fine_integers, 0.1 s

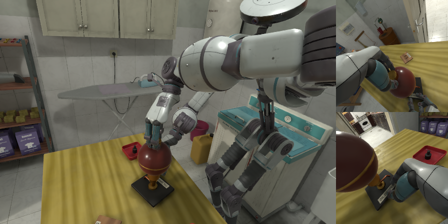R 579 132 35, 19 74 -65, 86 -45 -26, 12, tips 21 35 153, 23 80 155, 9 54 93. L 617 187 246, -1 1 -100, -58 -81 0, 33, tips 21 -28 153, 30 -82 155, 6 -81 156. Camera 777 709 639, -31 -83 -45, -95 31 9
57890,13210,3526,-21175,-11229,-7492,1178,2131,3490,15271,2304,8002,15531,855,5412,9299,61678,18656,24633,-29870,9626,107,3348,2133,-2759,15341,2991,-8237,15486,599,-8058,15595

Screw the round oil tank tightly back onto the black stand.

57796,13366,1142,-21350,-11037,-6873,2603,2120,3427,15270,1306,10728,15559,881,5365,9256,61909,18647,24269,-29912,9644,171,1875,2151,-2807,15332,3039,-8325,15474,592,-7174,15444
